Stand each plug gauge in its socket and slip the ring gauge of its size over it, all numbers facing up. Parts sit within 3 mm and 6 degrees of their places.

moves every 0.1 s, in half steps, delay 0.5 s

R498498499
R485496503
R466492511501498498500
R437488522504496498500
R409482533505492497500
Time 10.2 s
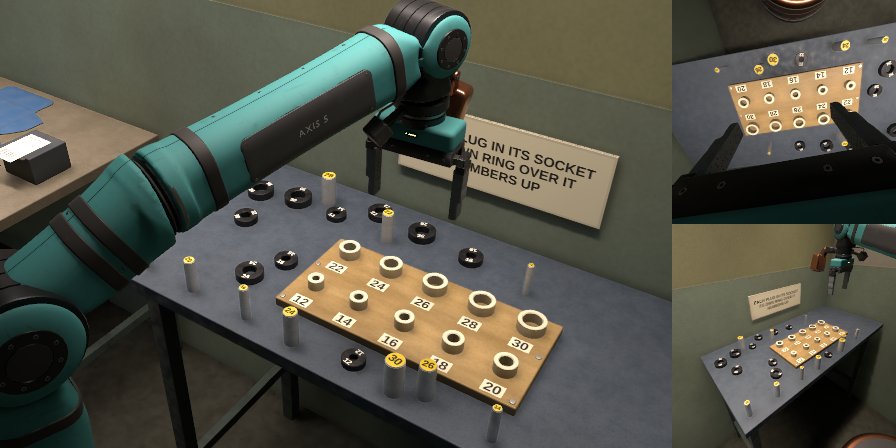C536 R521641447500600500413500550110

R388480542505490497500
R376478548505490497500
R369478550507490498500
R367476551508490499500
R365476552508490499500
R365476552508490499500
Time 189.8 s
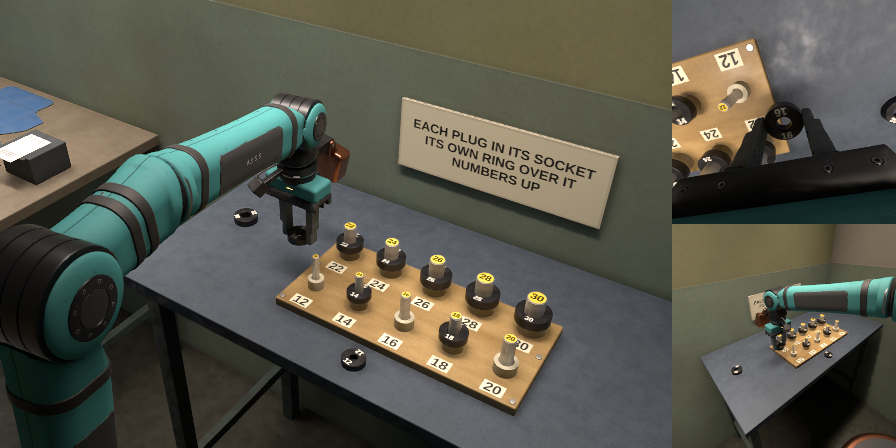C536 R481694502500600500418500558044

R600496408
R600498408
R596500410498498499500
R587506418
R573512430
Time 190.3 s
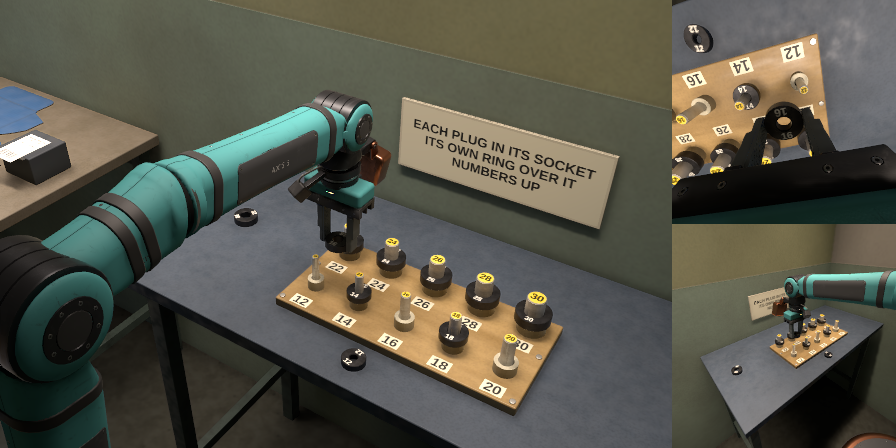C536 R498690487500600500418499557044

R552518449
R533520467
R517514485
R506506492
hold
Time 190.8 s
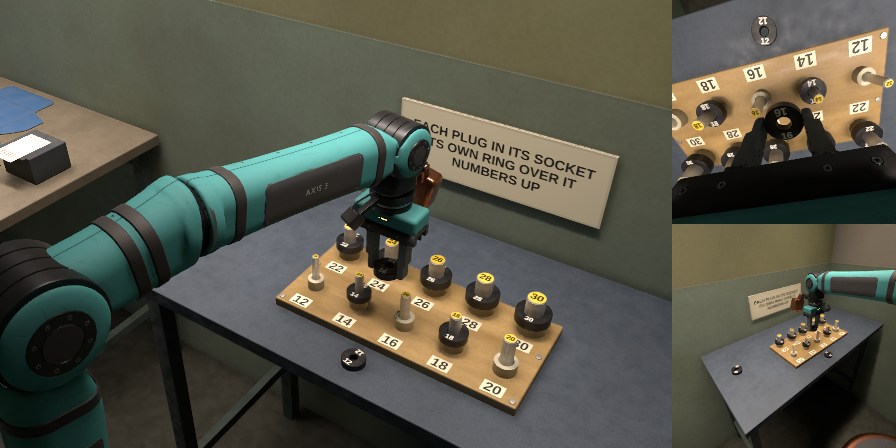C536 R519690468500600500417500556044

hold
hold
hold
hold
hold
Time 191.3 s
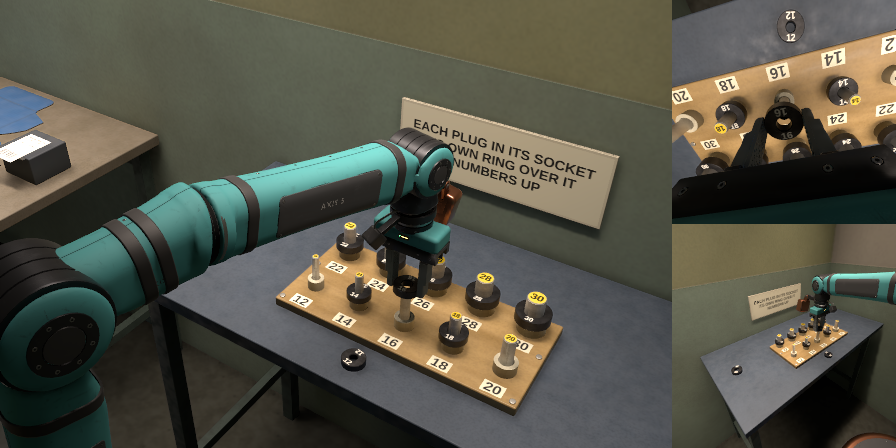C536 R523693464500600499417500556044

R496496502
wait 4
R498502499
R498506499
R498512499
R498516499
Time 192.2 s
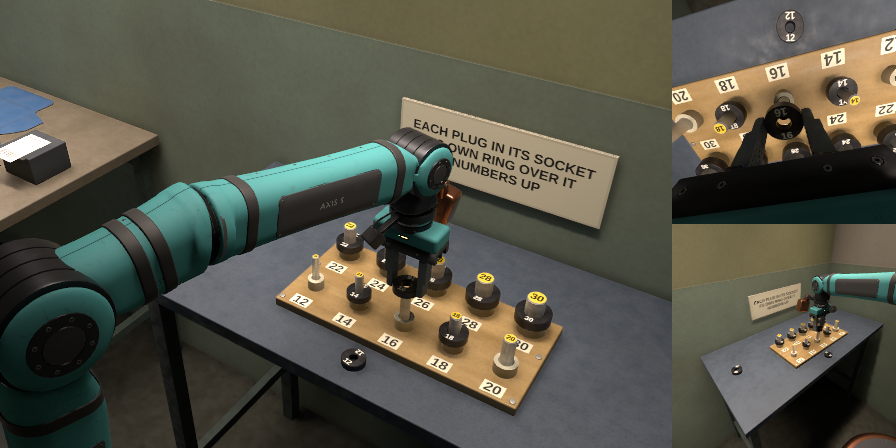C536 R523693464500600499417500556044

R497524498
R497530498
R498536499
R498542499
R498544499
R498542499
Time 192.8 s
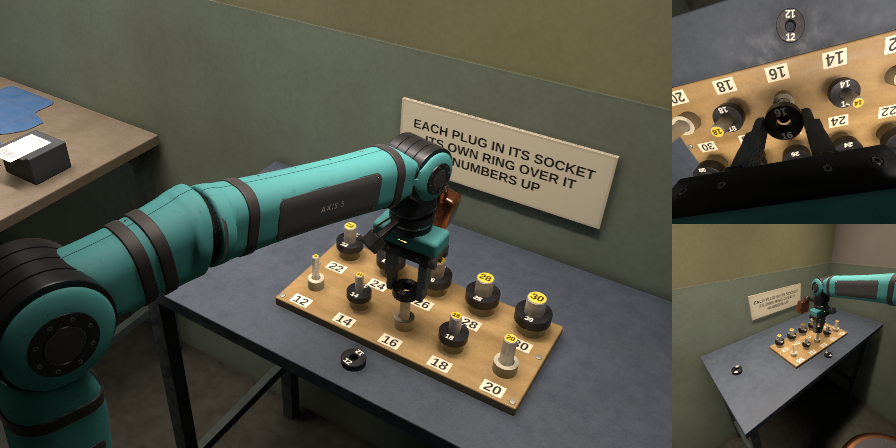C536 R523696464500600499417500556044

R498532499
R497522500
hold
hold
R498504499
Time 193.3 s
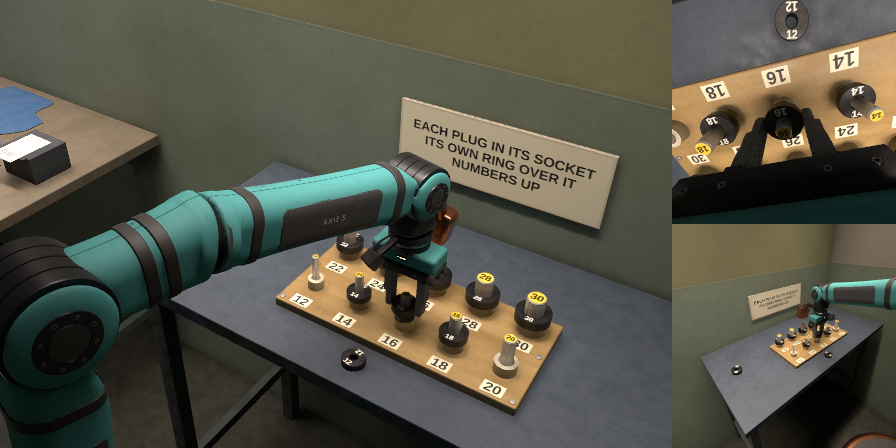C536 R523705464500600499417500556044

hold
hold
R498504499501500498514
hold
hold
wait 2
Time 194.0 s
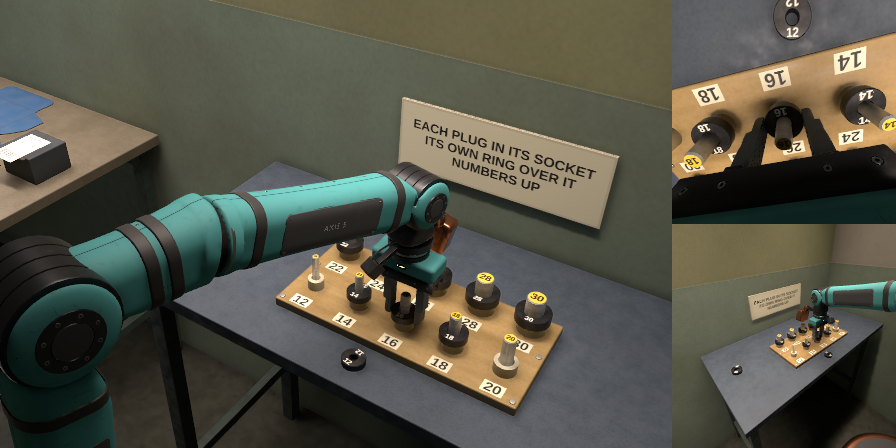C536 R523708464500600499417500556044

hold
R498480499
R497462498
R489436491503502500500
R478422486505504497500
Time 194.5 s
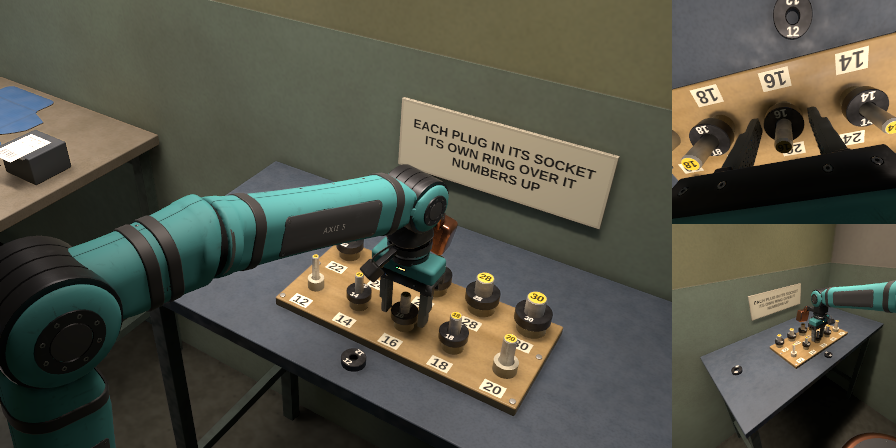C536 R523708464500600500417500556058

R461430472511508493500
R445452460516514490500
R431494446520518485500
R423534440521520483500
R424564441521520483500
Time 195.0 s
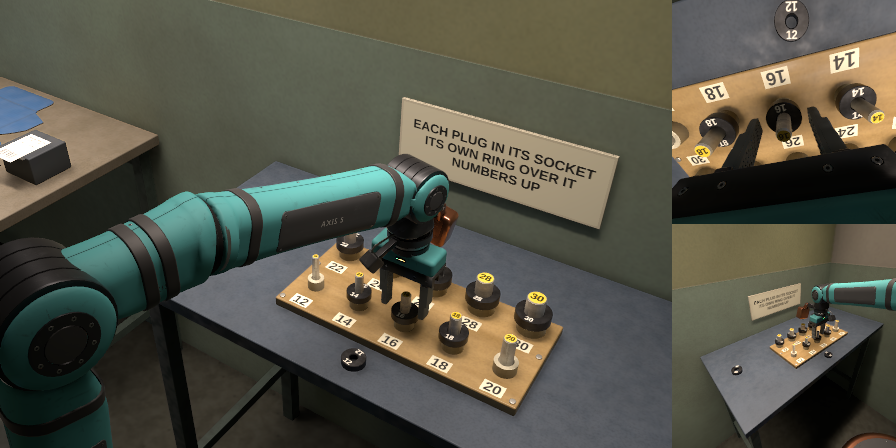C536 R522701463501600501417500556058

R432574447518518484500
R448568459514514488500
R464554472509508492500
R481532485
hold
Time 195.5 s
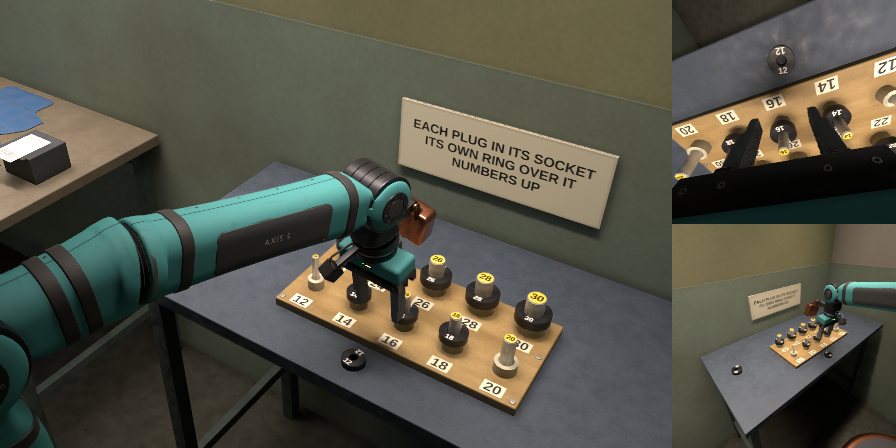C536 R509700453511599513425500566058

R497502498
hold
hold
R500508497
R500518497
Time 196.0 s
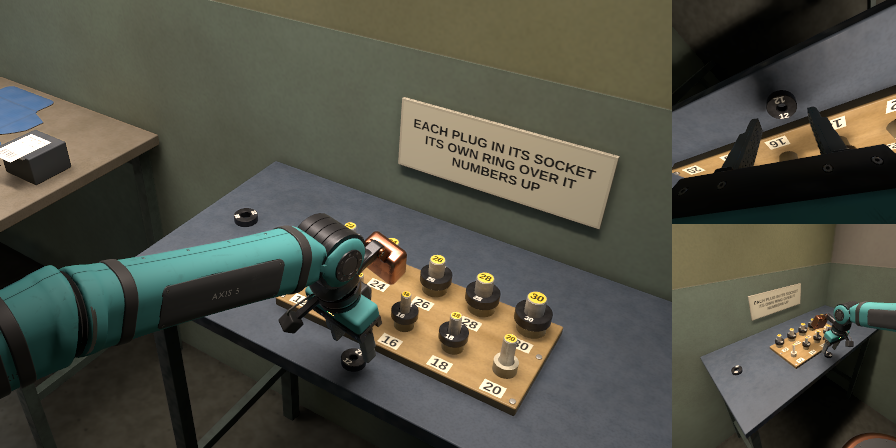C536 R502711448518597518429500570058

R500530497
R498532499500500500495
R498526499
R498516499500500500495
hold
R500502497
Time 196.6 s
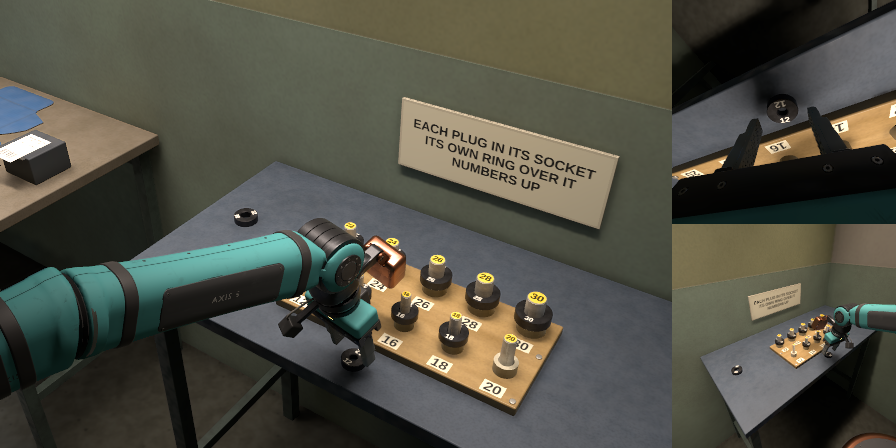C536 R502713447518597518429500570058

hold
R500498500500500500495
R500498500
R500498500501500498495
R498498499
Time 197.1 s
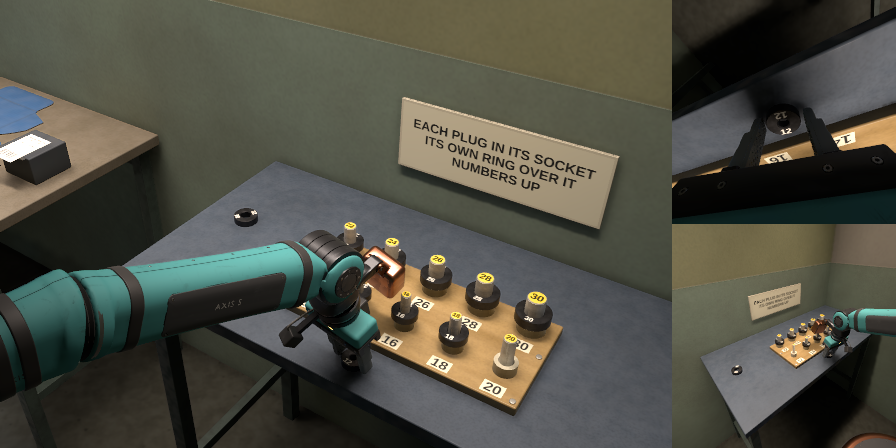C536 R502717447518597518429500570048

R498498499500500500495
hold
hold
hold
hold
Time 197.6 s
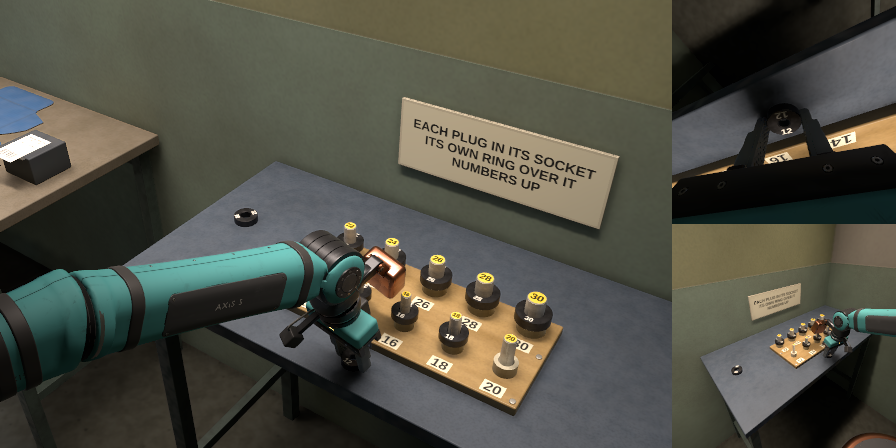C536 R502717447518597519429500570040

R497482500
R495466506
R490442520501498498500
R483426538501496498500
R474416563500492500500
R466414583500488500500
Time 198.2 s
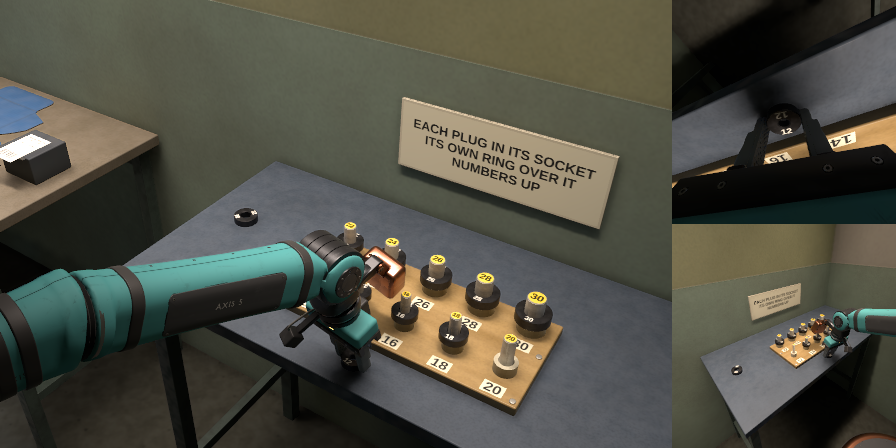C536 R502717447518597518429500570040

R460420600500486500500
R456424608500484500500
R454434611502484501500
R453446613502484501500
R455468607502486501500
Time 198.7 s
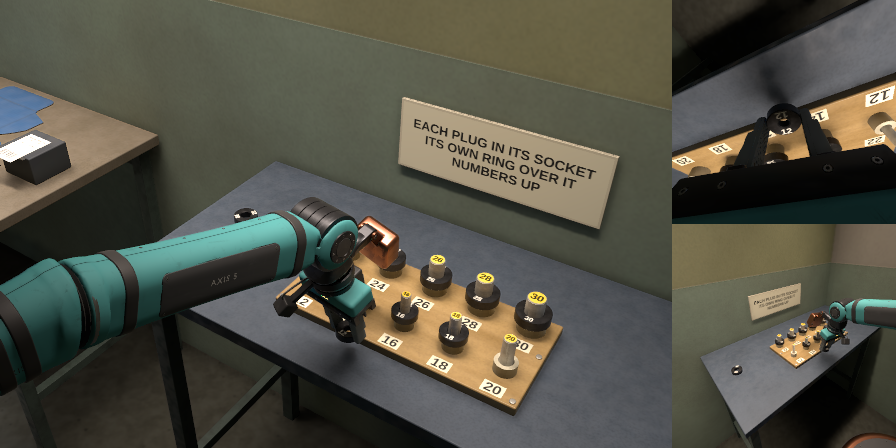C536 R498703456518597519426500568040

R462488594502488501500
R471506569502490501500
R481516544
R488514521
hold
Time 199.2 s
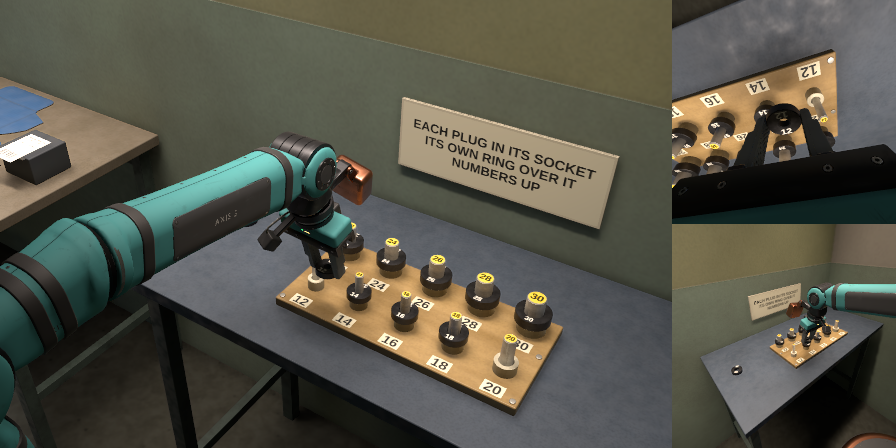C536 R489691479516597520419501559040

hold
hold
hold
hold
hold
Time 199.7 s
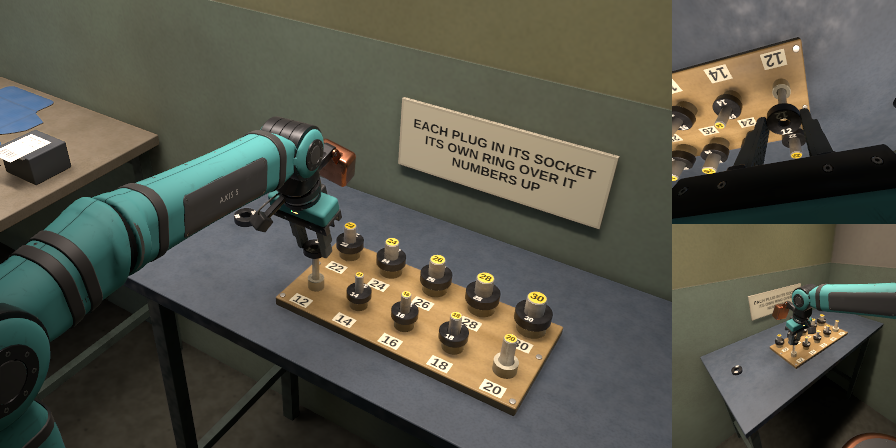C536 R485693489514597522417500556040

R501498498
hold
hold
R500496497
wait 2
R500502497
R500506497
R498512496
R498516499
R498522499
R498528499
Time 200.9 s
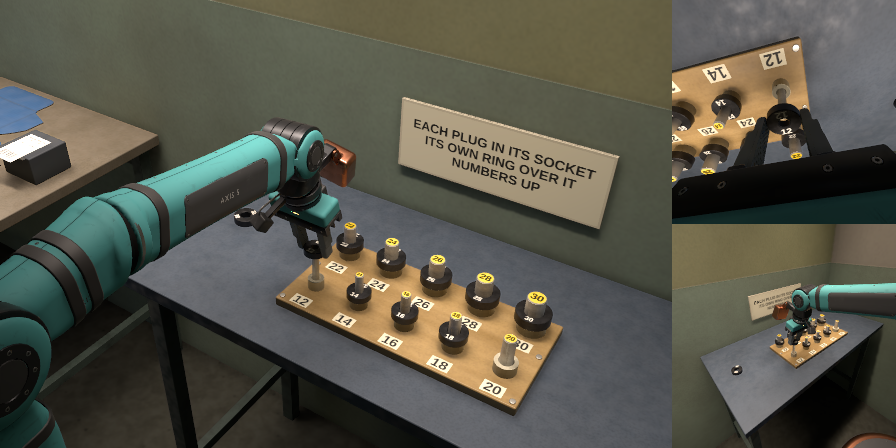C536 R486693489514597522417500556040

R498538499
R500544497
R498546499
R500542497
R498532499
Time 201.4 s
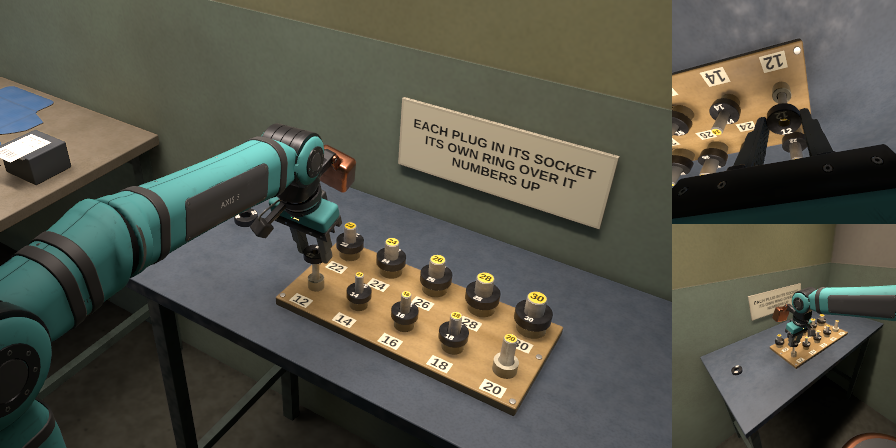C536 R486697489514597522417500556040

R500522497
hold
hold
hold
R498504499500500500514
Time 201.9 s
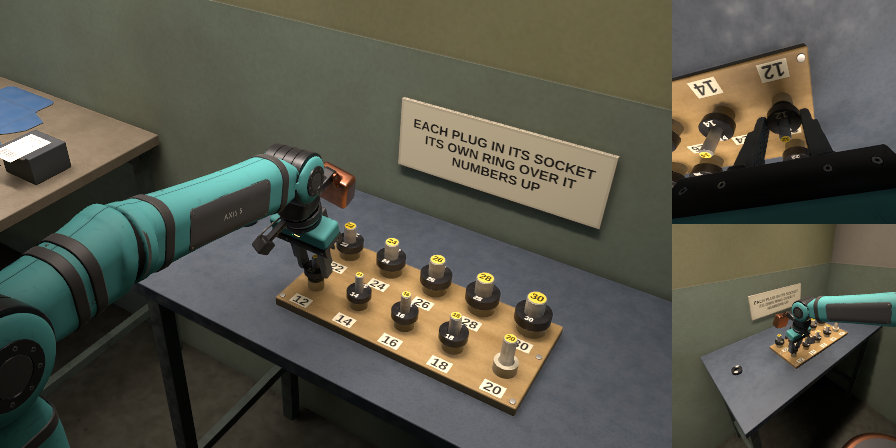C536 R486706489514597522417500556040

hold
hold
hold
hold
hold
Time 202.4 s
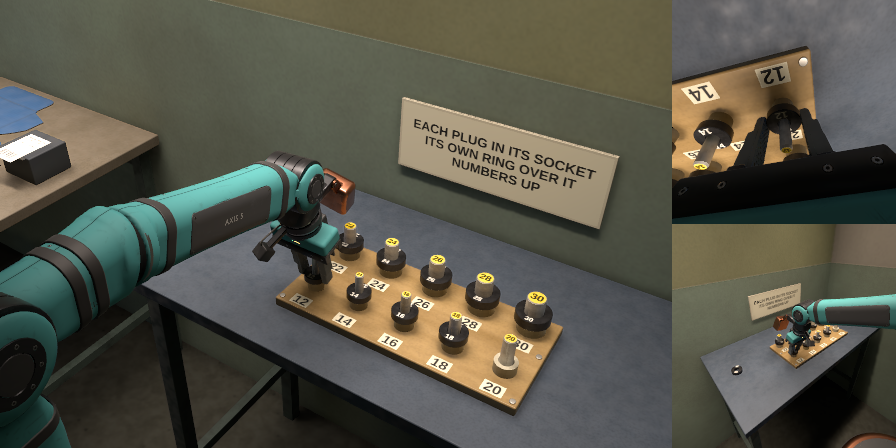C536 R486707489514597522417500556046

R500482497
R498466499
R495440503
R490424513497500500500
R479418530496500502500
R469428547495500503512
R453452570493502505500
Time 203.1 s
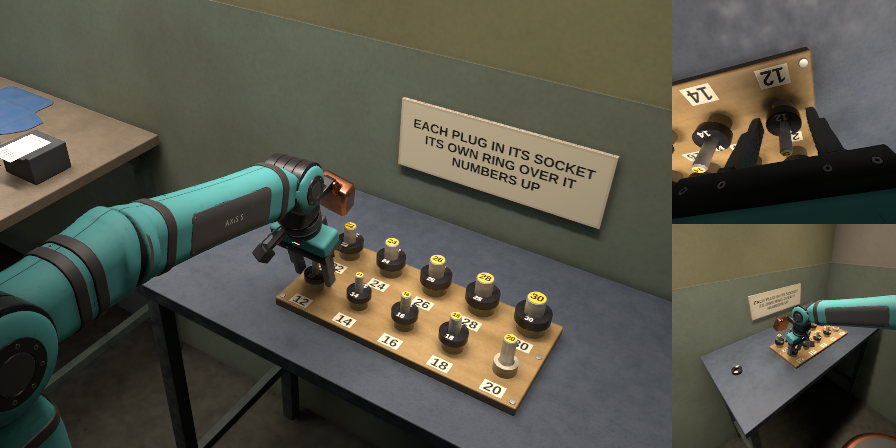C536 R486707489514597522417500556054

R442476587491504505500
R434502598489504507500
R430520603488504509500
R429532604490502510500
R430538605490502510500
